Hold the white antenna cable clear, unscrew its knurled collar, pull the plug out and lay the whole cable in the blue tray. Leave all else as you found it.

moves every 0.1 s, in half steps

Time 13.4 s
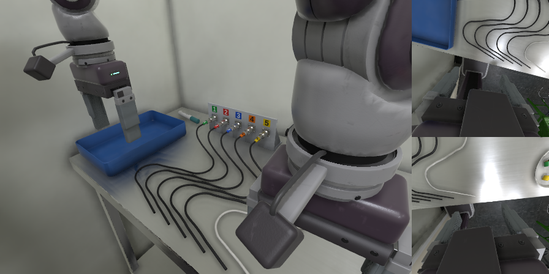C530 R522560285499600500580500440094e488443275 L454546346500600499581500441094e413435332

R497498501 L497498501
B505500500
B517500500
R499498502 L499500502 B531500501
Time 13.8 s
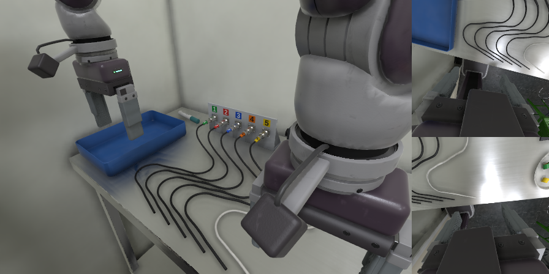C530 R524560288500600500580500440094e490443277 L455545349500600500581500441094e415435335

B539500501
B537500501
B526500500
hold
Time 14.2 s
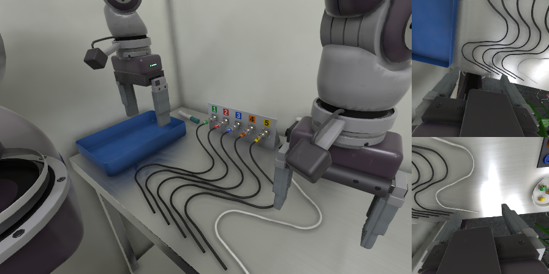C530 R534561301499600499580500440094e498443289 L465547363499600499581500441094e423435346

hold
hold
hold
hold
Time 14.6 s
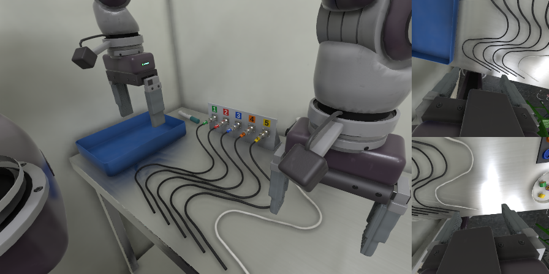C530 R532560298500600500580500440094e498443289 L463546359500600500581500441094e423435346

hold
hold
hold
hold
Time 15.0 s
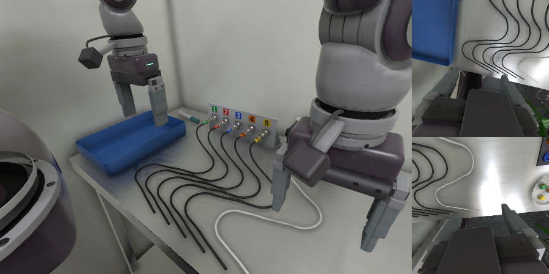C530 R533560299499600500580500440094e498443289 L464546361500600499581500441094e423435346

hold
R537502503500506486496 L508508491500498500495
R575508507499512473491 L520518482500496500491
R593508512502514468500 L523522477500494500500
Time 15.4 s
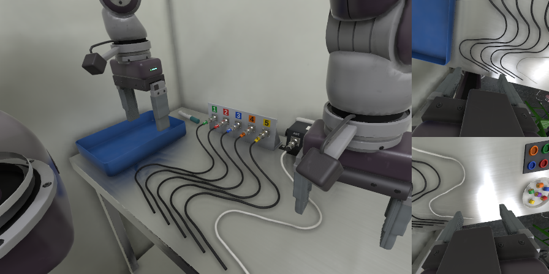C530 R543562300511599499576491436085e500445289 L467549358499600500582500443085e425436346

R593504519508512467496 L523520477500494500495
R589498526512512465500 L521520476
R584496533515510467495 L521518476499496497496
R580494542520508470500 L520520475499494497500
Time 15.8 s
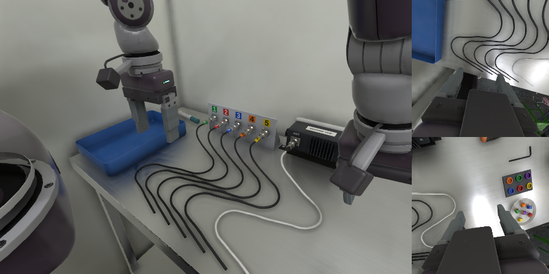C530 R562562306533594506567481429076e503450291 L472553353500600500584500446076e431440344

R574492548525508474495e543510512 L521520476499494497495e512510493
R561492546525506478500e530498508 L519518479500496500500e521518490
R545494545524502482500 L517514482500496500500
R536494546524500485496 L514514483500496500496
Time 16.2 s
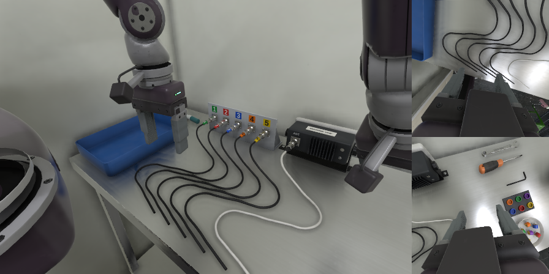C530 R574562316546587520562484423067e510453293 L476557349499600500586501449067e435444341

R536490553529500489500 L515516481499496497500
R532492563534498492495 L520518477499496497495
R525494567537496496500 L523520477500494500500
R513496569536494500496 L521520476500494500495
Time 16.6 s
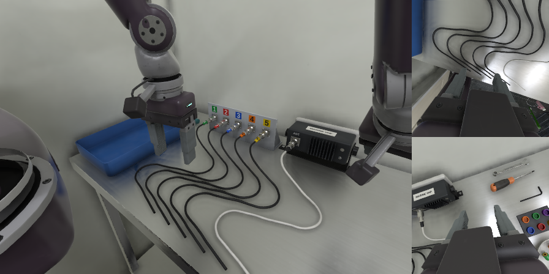C530 R581561329549578539563500422058e517456295 L481561344499600500588501452057e439448339

R505496568535492505500 L521520476498496499500
R495496564535492509496 L521520476499496497496
R484498559534490514500 L521520476501494498500
R477500555532488517496 L520520477500494500495
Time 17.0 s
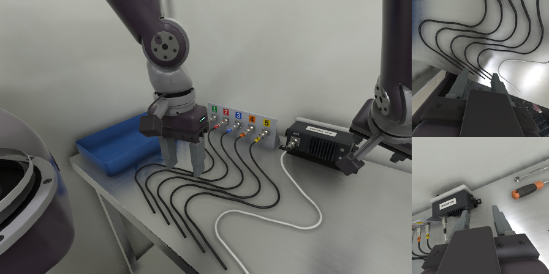C530 R580561341542570557566520427054e521461296 L486566340500600500589500455053e443453336

R471502550530488520500 L521520476498494499500
R464504546526488522496 L521520476499494497496
R459506540522486525500 L521518476
R455506535520486528497 L521518476500496500495
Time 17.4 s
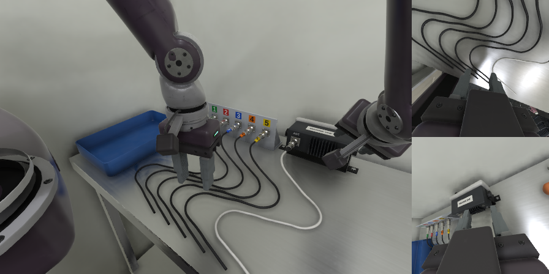C530 R574562350526564573566543439046e524466298 L491570335500600500591500458044e447459333

R452508528518486531500 L523520477500494500500
R451508522515486532496 L523522477498494499496
R447510517509486533500 L523520477499496497500
R446510512506484533497 L520518477501496498495
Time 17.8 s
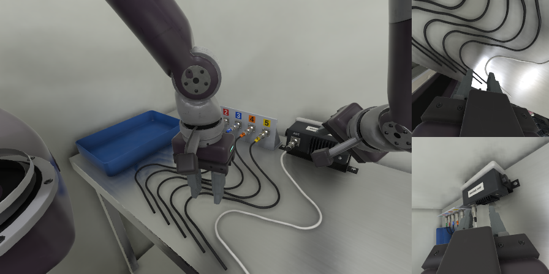C530 R564565356505560580559563449039e527471298 L496575330500600500592500462035e451465330

R445510506505484532500 L518520476501494498500
R450510502503488531500 L517518478
R468506500501492520500 L512510486498498499500
hold
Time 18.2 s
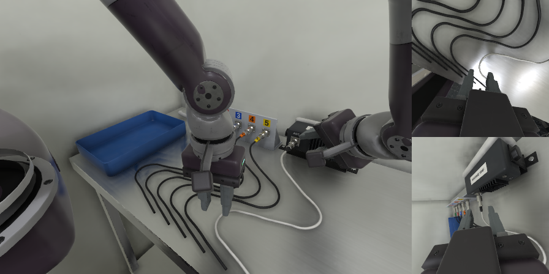C530 R556567357486557581549575456036e528475299 L501579326500600500594500465030e453470327

hold
hold
hold
hold
R496496499
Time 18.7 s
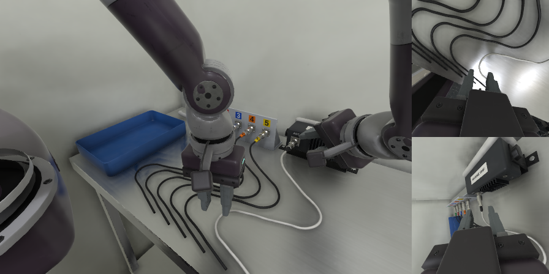C530 R555567357486557581549575456036e528475299 L500579326500600500593500465030e453470328

L496496499
R496496499
hold
hold
R497498501502500501500 L497504501500500500492
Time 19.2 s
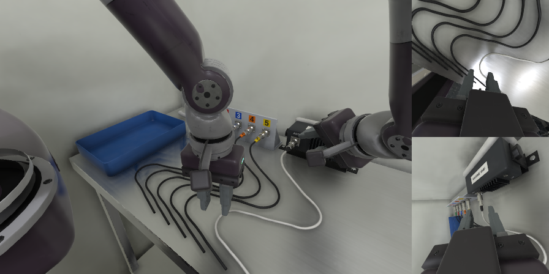C530 R555567357486557581549575456036e528475299 L500578326500600500593500465030e453470328

R496506507509500508500 L498532503500498500500
R495516514517500518500 L497560505
R495520518522500525500 L497562505
R495520518522500525497 L498544503
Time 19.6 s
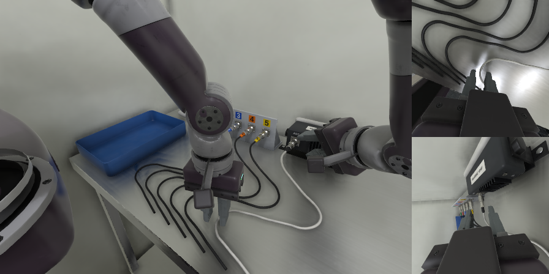C530 R555569359481549585542582462036e531484298 L500587327499600500594500465022e455478328

R496518517522500525500 L497522501
R494516515522500525500 L496504499501500498478
R494516515522502525500
R497518515523502523500
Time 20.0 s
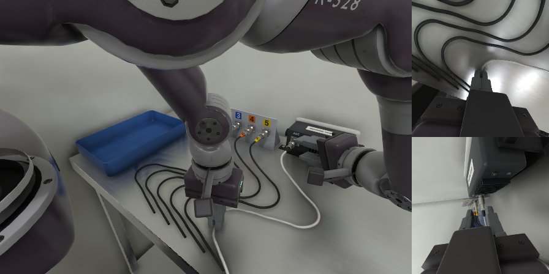C530 R554573362473531591526594476033e532501298 L500591327500600500594500465004e456480328

R497518515523502523500
R497516515522500522500
R496510509514500515500
hold
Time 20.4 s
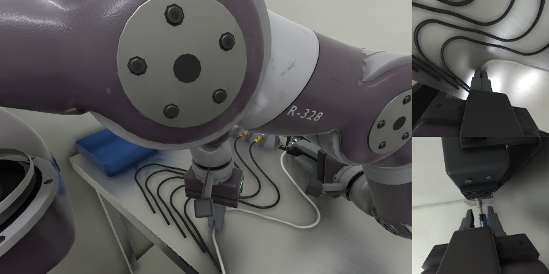C530 R554578366469511594509599491033e530518298 L500591327500600500594500465004e456480328

hold
hold
L498456499
L497412501
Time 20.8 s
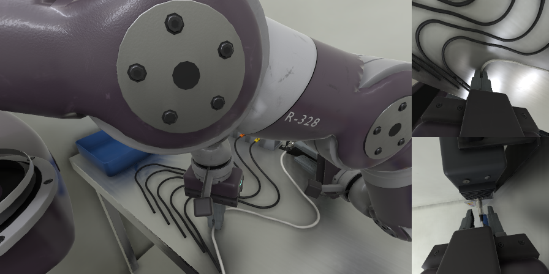C530 R554578366470510595509599492033e529519298 L500588327500600500594500465004e455477328

L495390504
L489394509
L477406520499506502500
L463420533499514502500
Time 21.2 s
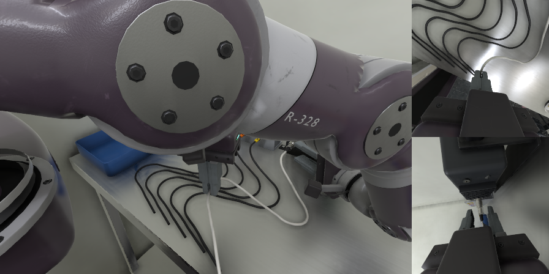C530 R554578366470510595509599492033e529519298 L498567329501600500593499464004e448460330

L454438544502524501500
L448452549502532501500
L441462555501536503500
L435468560501536503500
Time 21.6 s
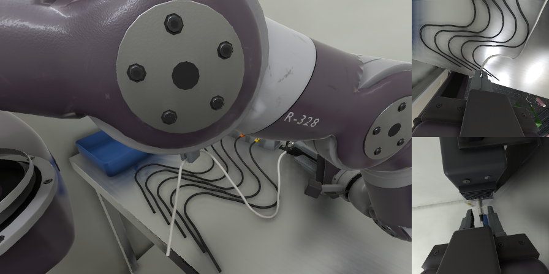C530 R554578366470510595509599492033e529519298 L488556339501600499583499445004e440448335

L430470564502536501500
L428470567502538501500
L428470567502538501500
L433472561502534501500
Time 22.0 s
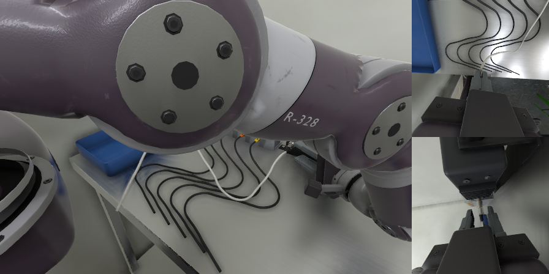C530 R554578366470510595509599492033e529519298 L474551353501600499566499425004e430440343

L455482537501522503500
L481492514
L496498502502502501500
hold
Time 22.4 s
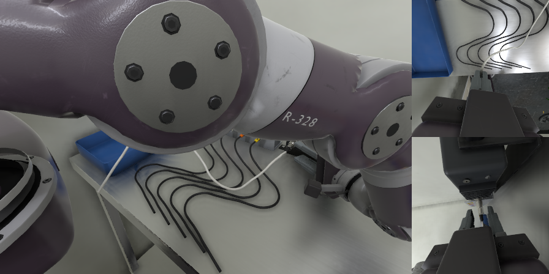C530 R554578366470510595509599492033e529519298 L468548358500600500558500418004e426437345

hold
hold
hold
L497498501
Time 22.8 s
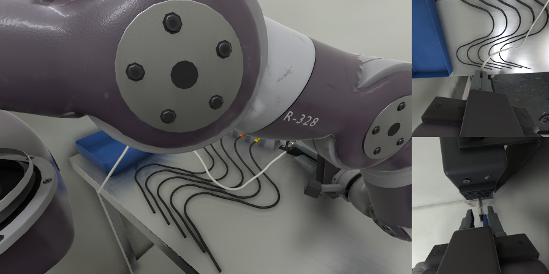C530 R554578366470510595509599492033e529519298 L468548358500600500558500418004e426437345

L497498501
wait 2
R487498523500496500497
R479500546499492502500
R479502546499492502500
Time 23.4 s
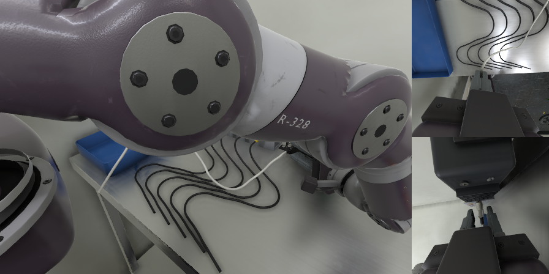C530 R553578369468510594509599492030e528521301 L468548358500600500558500418004e426437345

R486500532500494500500
R493498514
hold
hold
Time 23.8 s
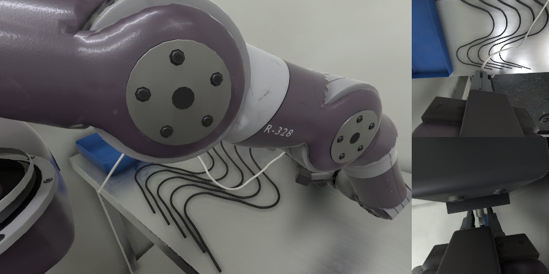C530 R551578375464511593509599492030e526524303 L468548358500600500558500418004e426437345

R497496501500500500470
hold
R496498499
hold
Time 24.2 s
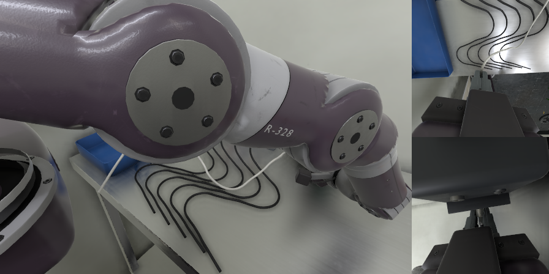C530 R551578375464511593509599492017e526523303 L468548358500600500558500418004e426437345

hold
hold
R497500501483502479500
R499502502463502458500
R500502500454500447500
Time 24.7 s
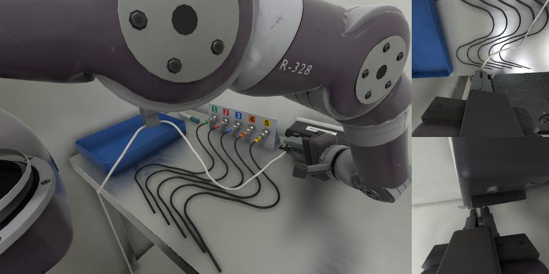C530 R551579375470532590527593476017e529510305 L468548357500600500558500418004e426437345

R500502500455498448500
R498502499457498449500
R498500499455498448500
R498500499455498448500 L497498501
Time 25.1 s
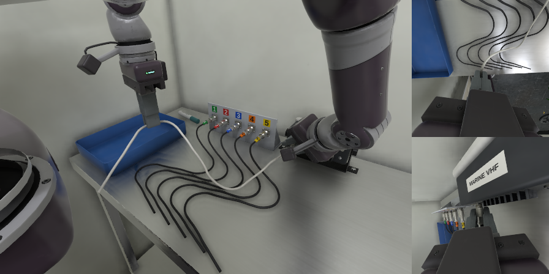C530 R552580374489568572558564449017e525485312 L468548358500600500558500418004e426437345

R500500500457498449500
R500498500459498450500
R500498500457500449500
R502496501457500449500
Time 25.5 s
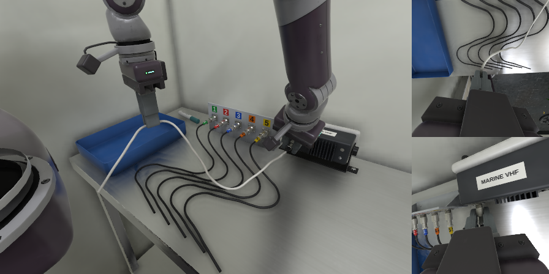C530 R552580373519587546573519435017e514472322 L468548358500600500558500418004e426437345

R502496501456498451500
R500496500458498452500
R498496499458498452500
R498496499459498450500
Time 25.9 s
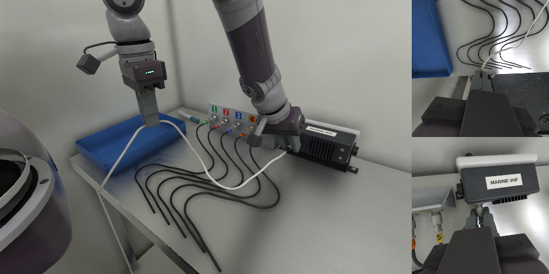C530 R553580372550585517572470437017e499476328 L468548358500600500558500418004e426437345

R498494499459498450500
R497494501459498450500
R497494501461500454500
R496494502476500472500
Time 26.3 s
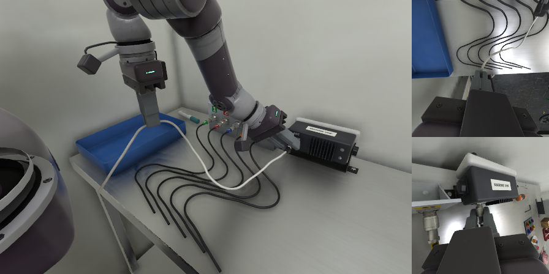C530 R554580372577564494554431452017e489488336 L468548358500600500558500418004e426437345

R495496504492498490500
hold
hold
R495496504500498500513
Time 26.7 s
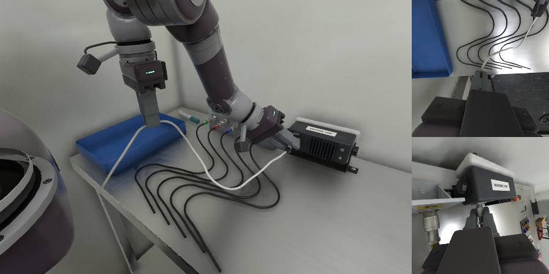C530 R554580372578563494553430453017e488490337 L468548358500600500558500418004e426437345

R496496502504498505500
R496498502523500527500
R494500501543500551500
R496500499556500564500
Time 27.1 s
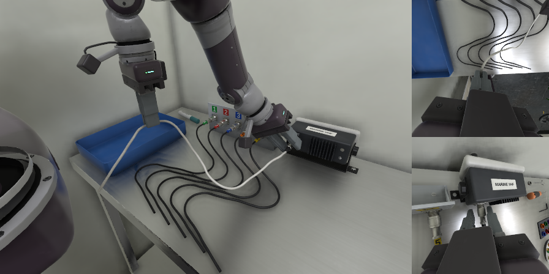C530 R553580373561579508567455441030e491483333 L468548358500600500558499418004e426437345

R494500501557500565500
R497496505550498558500
R499494504544498546500
R498494503540500541500e578474485 Le500500500
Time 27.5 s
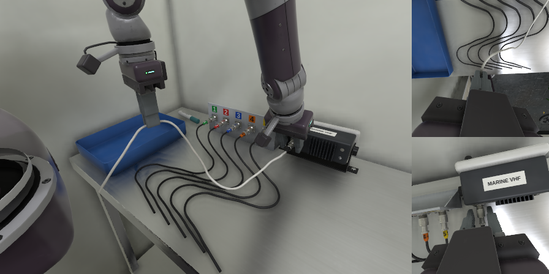C530 R553580374528588538575505434030e507471326 L468548358500600500558500418004e426437345

R493498503542500548500
R490498500551498561500 L497498498
R489498498556498567500
R492494497558498568500
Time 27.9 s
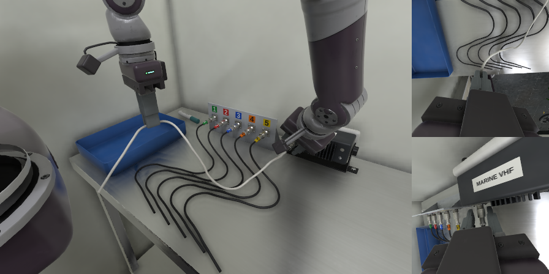C530 R552580374498577564565550443030e521477317 L468548358500600500558500418004e426437345

R493494500558500568500
R494492501559500566500
R496492499561500567500
R497492498561500567470
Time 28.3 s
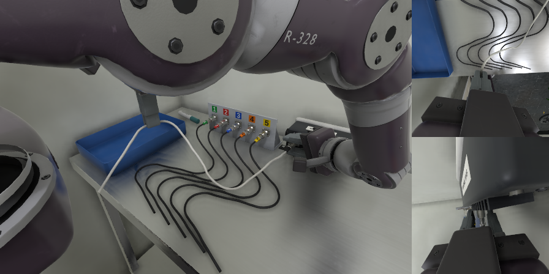C530 R552579375468530590524594477030e529504307 L468548358500600500558500418004e426437345

R493492496545500547500
R493494496523500520500
hold
hold
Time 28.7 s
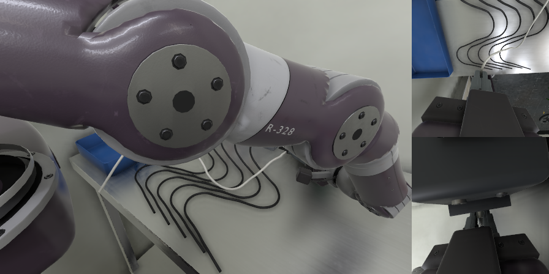C530 R552578375465511593509599491017e526523303 L468549358500600500558500418004e426437345

R495498497486500481500
R497500498463500455500
R497502498448500438500
R498502496444500433500
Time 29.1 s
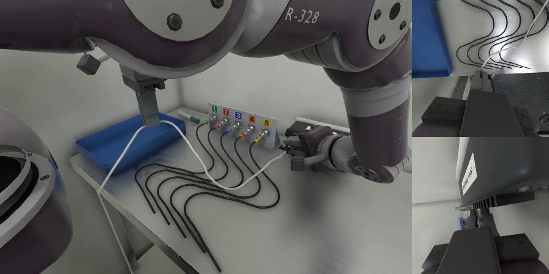C530 R552579375473541587535588469017e529500308 L468548358500600500558500418004e426437345

R498502496444498436500
R499500494444498436500
R499500494444498436500
R501498496444498436500
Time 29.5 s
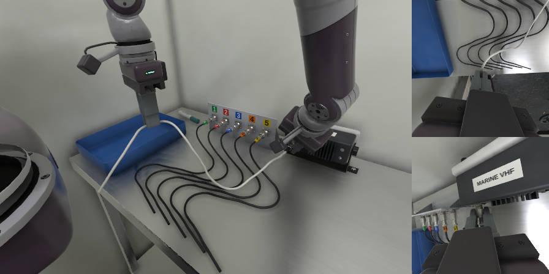C530 R552580374503580560568543440017e520475318 L468549358500600500558500418004e426437345

R499496494453498444500
R499496497463498458500
R498496496469498467500
R496496495471500468500
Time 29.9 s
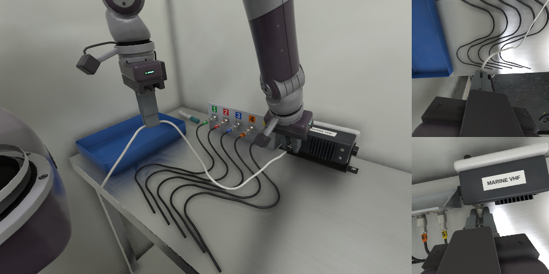C530 R553580373532589534575498434017e507472326 L468548358500600500558500418004e426437345

R496496495463500458500e422546505 Le501500498
R497496493452500446500
R497494493446500437500
R496492495448498438500
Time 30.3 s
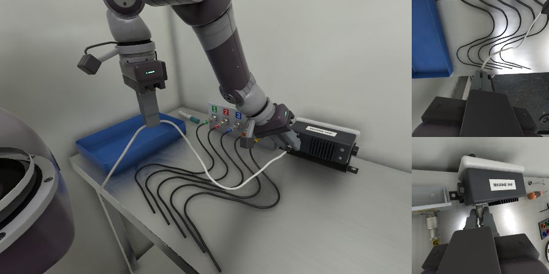C530 R554580372569572502561442446017e491484330 L468549358500600500558500418004e426437345

R493492496463500458500
R492494497
hold
R492496497500500500500
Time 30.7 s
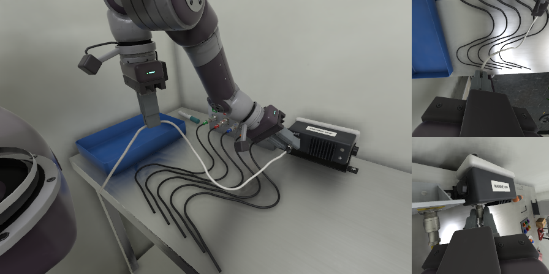C530 R554580372577563494554430453017e487491335 L468549358500600500558500418004e426437345

hold
R492494497500500500513
hold
R493496500
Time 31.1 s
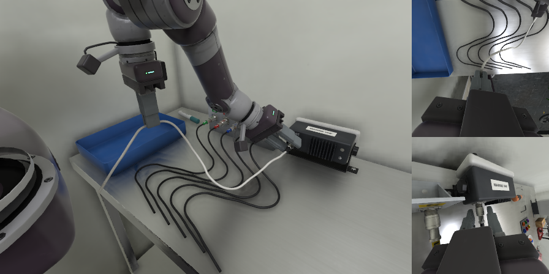C530 R554579372577563494554430453030e486491335 L468548358500600500558500418004e426437345

R499498502
R502500501502500501500
R502502501517500521500
R497502501538500547500
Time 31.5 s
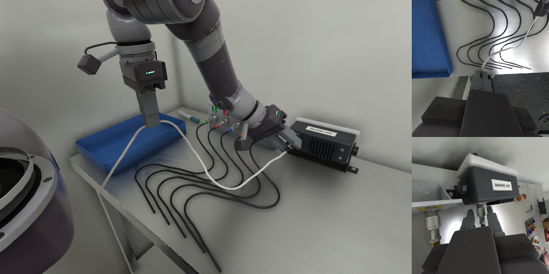C530 R554580372571571500560440447030e488489334 L468549358500600500558500418004e426437345

R493500500553500565500
R492500502555500569500
R495496504544500553500
R499494504529500532500
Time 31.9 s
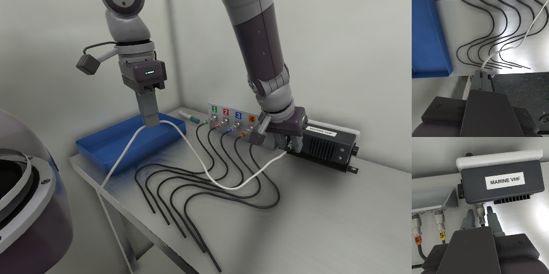C530 R553580373538589527575488435030e500475326 L468548358500600500558500418004e426437345

R499496502518500520500
R499496502516500516500
R496498499516500516500
R494498498515500517500
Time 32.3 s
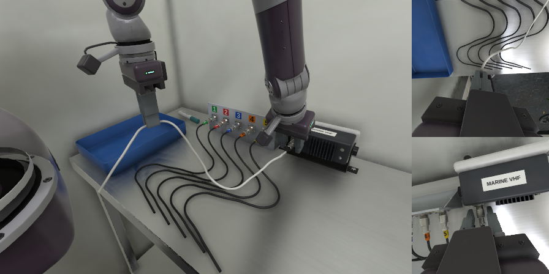C530 R553580373527589537575505434030e510469327 L468549358500600500558500418004e426437345

R494496498515498517500
R496496499518498520500
R495496504531500536500
R495496504546500553500
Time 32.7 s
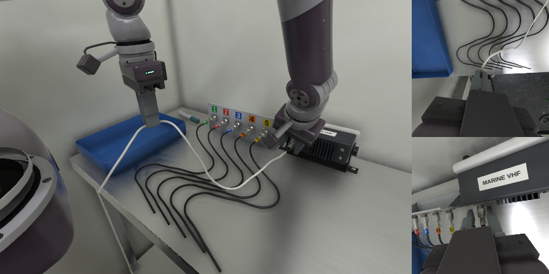C530 R552580374508585553571532437030e516471323 L468548358500600500558500418004e426437345

R494496501556500564500
R496492502559500566500
R496490502559498566500
R496490502560500565500
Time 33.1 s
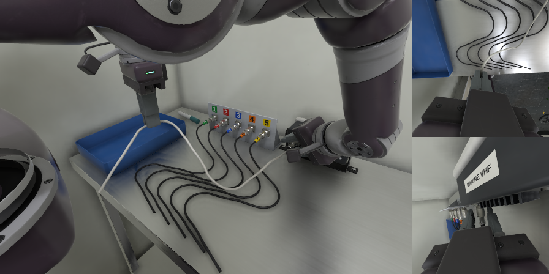C530 R551579374474552581543582461030e528489311 L468549358500600500558500418004e426437345

R497490501558500564500
R499490502556500560470
R498490499542500541500
R495492497522502517500
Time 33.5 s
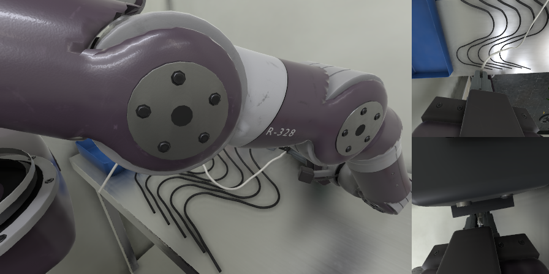C530 R551578375462512592509599491017e527522303 L468549358500600500558500418004e426437345

hold
hold
hold
hold
hold
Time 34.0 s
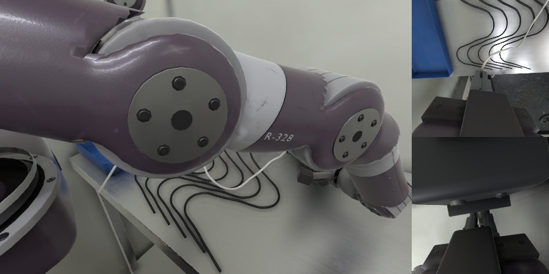C530 R551578375463511592509599491017e527523303 L468549358500600500558500418004e426437345

R498496499488500485500
R498500499468500459500
R498502499451500440500
R499502497444500433500
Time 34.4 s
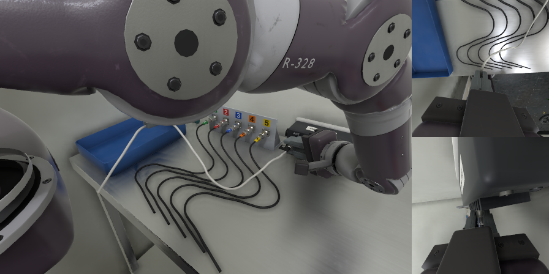C530 R551579375470539587532590471017e530502307 L468548358500600500558500418004e426437345

R499502497444500433500
R499500497445498434500
R499500497446498437500
R502498497444498436500
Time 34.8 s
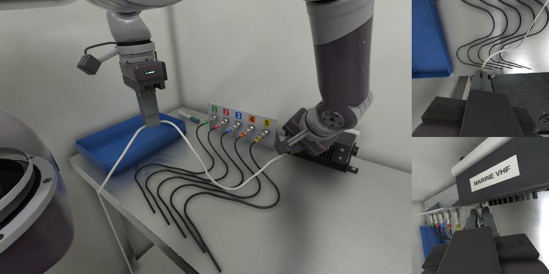C530 R552580374495576565563553444017e521476318 L468549358500600500558500418004e426437345

R502496497448498438500
R501496498453498444500
R499496497457498449500
R499496497452498446500e413536528
